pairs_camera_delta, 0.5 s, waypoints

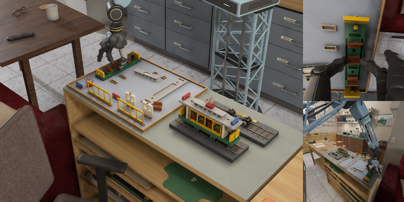R -176 -190 2117, -2 83 56, -73 -40 56, 32, tips 0 -28 175, 30 97 176, 0 27 177, -30 99 175. Camera 1957, -2 -82 -57

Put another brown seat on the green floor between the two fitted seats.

position x=+0 y=+0 z=+1 rotation rx=+0.1 ry=+0.1 rz=-0.1 grip=+5 thumb thumb_x=+0 thumb_y=-3 thumb_z=+0 index index_x=+0 index_y=+0 index_z=+0 middle middle_x=+0 middle_y=+2 middle_z=+0 ring ring_x=+0 ring_y=+0 ring_z=+0
